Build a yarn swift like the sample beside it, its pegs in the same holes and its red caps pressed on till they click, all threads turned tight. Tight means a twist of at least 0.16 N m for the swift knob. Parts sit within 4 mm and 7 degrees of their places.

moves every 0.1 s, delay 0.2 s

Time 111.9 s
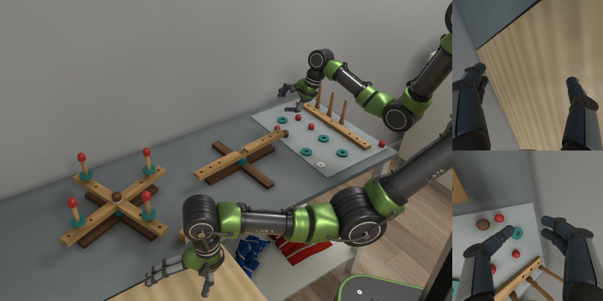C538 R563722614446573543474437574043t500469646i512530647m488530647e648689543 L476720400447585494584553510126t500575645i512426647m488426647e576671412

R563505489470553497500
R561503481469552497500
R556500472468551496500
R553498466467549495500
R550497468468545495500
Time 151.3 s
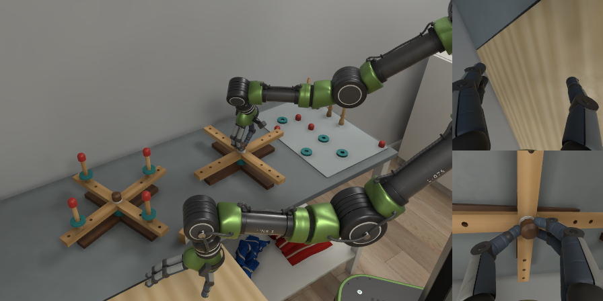C538 R517733557487599489429483432019t500483644i512518646m488519646e596661537 L476720399447585494584553510126t500575645i512426647m488426647e576671412

R503502500500533498500
R503502501500518499500
hold
hold
hold
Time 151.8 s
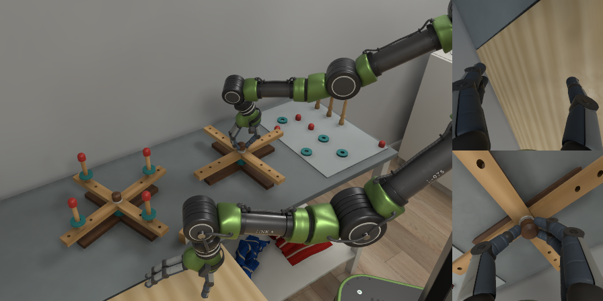C538 R517733556485599497403484480019t500483644i512518646m488520646e592655539 L476720399448585494584553510126t500575645i512426647m488426647e576671412

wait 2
R503499502t500516494i500486495m500485495
R503497502500498500500t500499500i500499500m500499500
R502496502500488500500t500499500i500501500m500501500
R502497502500475500500t500498500i500502500m500502500
R501497501499457500500t500498500i500503500m500504500
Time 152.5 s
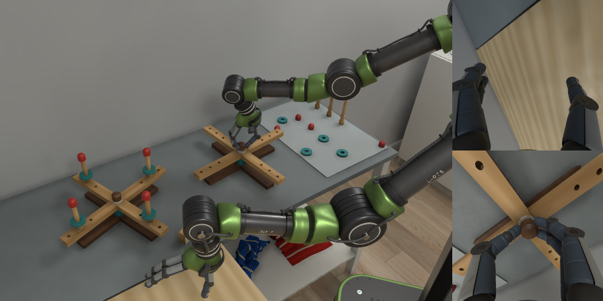C538 R517732556485599497403484481020t500482644i512519646m488520647e592656539 L476720399448585494584553510126t500575645i512426647m488426647e576671412

R500498501500441500500t500495500i500506500m500505500
R500498501500430500500t500493501i500506500
R500499502501425500500t500493501i500504500
R500499502501424500500t500496501
R500499502501423500500t500499500
